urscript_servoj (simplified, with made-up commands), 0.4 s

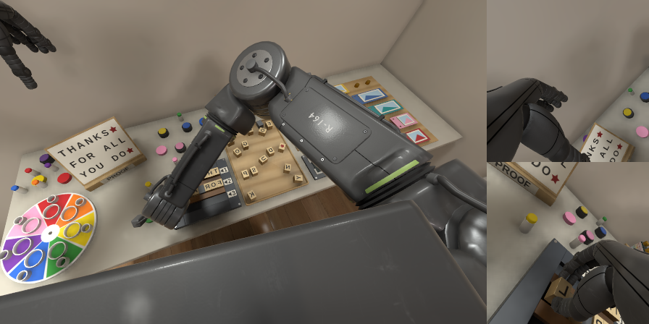R joints 90 -15 -123 106 47 -81 129, 341 133 48, 0 -2 -100, 99 12 0, 22, tips 12 22 104, 20 56 106, 5 57 105, -8 36 47, -18 35 42. L joints 146 63 -123 117 91 -72 52, 482 260 393, 0 0 -100, -100 0 0, 81, tips 13 10 103, 18 -89 104, 3 -90 105, -11 -90 102, -24 -88 86. Torso joints 738. Base. Head -13 61. Camera 117 -12 590, 47 -11 -88, -22 -98 0
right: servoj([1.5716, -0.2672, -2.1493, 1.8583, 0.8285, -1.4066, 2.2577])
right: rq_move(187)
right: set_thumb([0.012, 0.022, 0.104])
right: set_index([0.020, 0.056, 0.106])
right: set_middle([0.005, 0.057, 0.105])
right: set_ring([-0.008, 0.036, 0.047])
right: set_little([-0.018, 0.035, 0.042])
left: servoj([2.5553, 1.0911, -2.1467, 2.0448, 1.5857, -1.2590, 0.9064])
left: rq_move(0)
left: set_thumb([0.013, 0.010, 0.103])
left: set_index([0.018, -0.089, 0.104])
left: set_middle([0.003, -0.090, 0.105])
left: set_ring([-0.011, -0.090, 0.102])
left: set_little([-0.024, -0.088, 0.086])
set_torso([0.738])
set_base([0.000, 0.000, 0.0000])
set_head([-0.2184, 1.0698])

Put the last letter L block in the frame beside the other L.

right: servoj([1.5382, -0.2705, -2.1641, 1.8350, 0.8030, -1.4055, 2.2549])
right: rq_move(232)
right: set_thumb([0.014, 0.033, 0.102])
right: set_index([0.019, 0.051, 0.104])
right: set_middle([0.005, 0.052, 0.104])
right: set_ring([-0.008, 0.035, 0.047])
right: set_little([-0.018, 0.035, 0.043])
left: servoj([2.5558, 1.0904, -2.1463, 2.0438, 1.5867, -1.2596, 0.9058])
